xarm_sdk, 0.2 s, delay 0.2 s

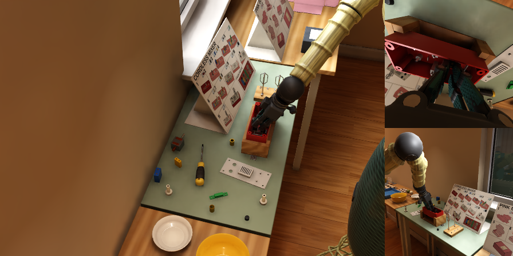R 586 -273 106, 41 5 -91, -14 99 -1, 11. Base. Camera 286 888 1393, 31 -60 -74, -91 -42 -4
arm.set_servo_cartesian([585.8, -273.1, 105.6, -179.3, 24.6, -171.8])
arm.set_gripper_position(83)
base.move(0.0, 0.0, 0.0)

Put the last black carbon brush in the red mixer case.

arm.set_servo_cartesian([584.0, -274.1, 103.3, -179.4, 24.3, -171.8])
arm.set_gripper_position(46)
base.move(-0.1, 0.0, 0.0)
